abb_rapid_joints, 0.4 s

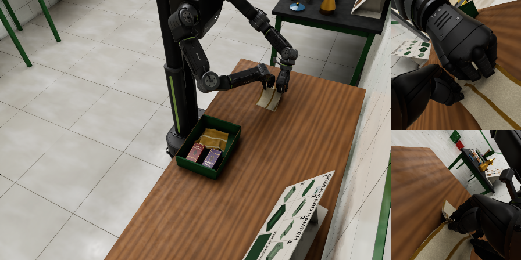R joints 38 27 -64 89 68 -54 -47, 455 -7 859, 9 2 -100, 0 100 2, 1, tips 12 29 105, 18 43 106, 4 41 106, -11 39 103, -23 40 92. L joints 45 13 -58 63 74 -59 -62, 534 -10 858, 7 -2 -100, -1 100 -2, 1, tips 13 -28 105, 17 -40 105, 4 -43 105, -11 -38 103, -23 -40 92. Torso joints 830. Base. Camera 817 -1359 2075, -35 56 -75, 88 47 -7
T_ROB_R: MoveAbsJ [38.5,26.7,-64.4,88.7,68.3,-54.3,-47.2], vmax, fine, tool0;
T_ROB_R: g_MoveTo 0.5;
T_ROB_R: Set_thumb [11.6,28.7,105.4];
T_ROB_R: Set_index [17.7,43.0,105.8];
T_ROB_R: Set_middle [3.6,40.6,106.5];
T_ROB_R: Set_ring [-10.7,38.7,102.6];
T_ROB_R: Set_little [-23.2,40.2,91.9];
T_ROB_L: MoveAbsJ [44.9,13.5,-58.0,63.2,74.4,-58.8,-61.8], vmax, fine, tool0;
T_ROB_L: g_MoveTo 0.9;
T_ROB_L: Set_thumb [12.9,-28.1,104.6];
T_ROB_L: Set_index [16.9,-40.2,104.7];
T_ROB_L: Set_middle [3.7,-43.0,105.0];
T_ROB_L: Set_ring [-10.6,-38.2,102.5];
T_ROB_L: Set_little [-22.8,-39.6,91.9];
Set_torso [830.1];
Set_base [0.0,0.0,0.0];

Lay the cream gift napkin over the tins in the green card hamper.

T_ROB_R: MoveAbsJ [40.9,30.6,-62.5,98.1,68.9,-59.5,-40.9], vmax, fine, tool0;
T_ROB_R: g_MoveTo 0.0;
T_ROB_R: Set_thumb [13.4,44.0,100.7];
T_ROB_R: Set_index [17.0,36.0,103.7];
T_ROB_R: Set_middle [4.0,35.3,103.9];
T_ROB_R: Set_ring [-10.6,38.3,102.4];
T_ROB_R: Set_little [-23.2,40.4,91.9];
T_ROB_L: MoveAbsJ [47.1,16.0,-57.8,73.1,72.7,-63.4,-52.7], vmax, fine, tool0;
T_ROB_L: g_MoveTo 0.0;
T_ROB_L: Set_thumb [13.6,-40.8,100.7];
T_ROB_L: Set_index [16.8,-37.6,103.0];
T_ROB_L: Set_middle [3.8,-40.7,103.8];
T_ROB_L: Set_little [-22.8,-40.3,91.9];
Set_base [0.0,0.2,0.0];
